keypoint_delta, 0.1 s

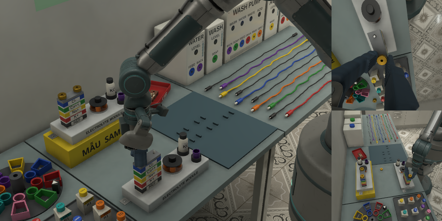R -85 793 968, 0 100 -2, 26 -2 -97, 24. Base. Camera 943, -1 55 84, 100 2 0

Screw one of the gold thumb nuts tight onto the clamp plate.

R498501499509501497490501506 B500500500
